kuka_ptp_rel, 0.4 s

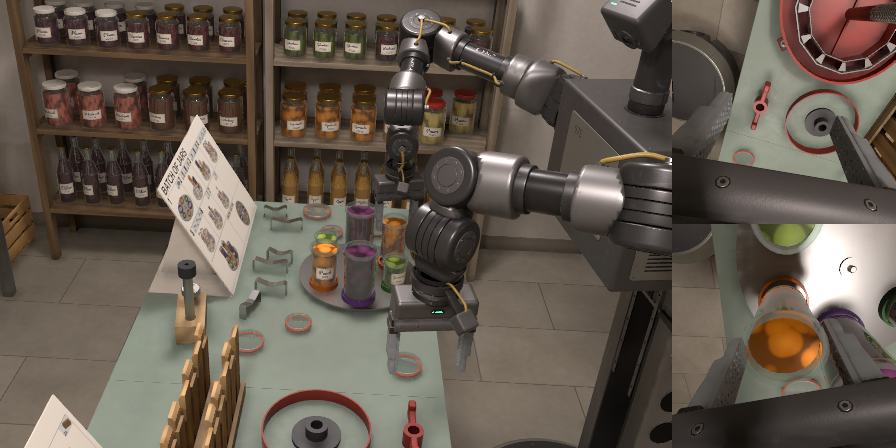R joints 107 44 -123 127 -66 -2 -108, 418 -299 129, 0 0 -100, 99 13 0, 68. L joints 131 45 -128 103 -78 25 50, 503 389 299, 0 0 -100, 100 -1 0, 87. Torso joints 734. Base. Camera 741 1193 993, -11 -86 -50, -99 10 4

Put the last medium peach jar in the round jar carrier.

R: PTP_REL {A1 -1.08, A2 -0.04, A3 0.02, A4 -0.47, A5 0.22, A6 -0.85, A7 -0.39}
R: GRIP(57.7)
L: PTP_REL {A1 -0.01, A2 -0.06, A3 0.00, A4 -0.06, A5 -0.01, A6 0.03, A7 -0.01}
